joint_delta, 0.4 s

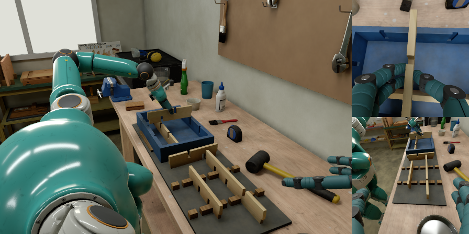R joints 63 60 -8 76 129 -106 41, 461 -241 306, -17 87 -46, 99 13 -11, 126, tips 0 -75 146, 12 74 147, -12 74 147. L joints 101 114 -100 112 -93 52 -67, 444 514 139, 48 8 -87, 1 -100 -9, 5, tips 0 10 145, 12 -12 146, -12 -12 146. Torso joints 477. Base. Camera 45 -535 637, 34 84 -43, 92 -38 -1

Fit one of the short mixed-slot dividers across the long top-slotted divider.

L478498488509473466520495t500473484i500523489m500523488
